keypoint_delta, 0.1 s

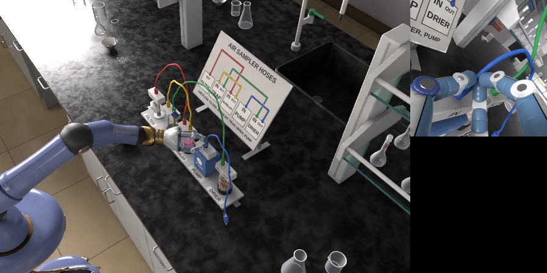R -5 1144 971, 100 5 -6, -5 -25 -97, 4, tips 0 -11 145, 6 6 146, -8 6 148. Base. Camera 2152, 0 76 66, 100 0 0

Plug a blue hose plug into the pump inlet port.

R501500499500499495501501504t500495501i501498501m500498499 B500500500
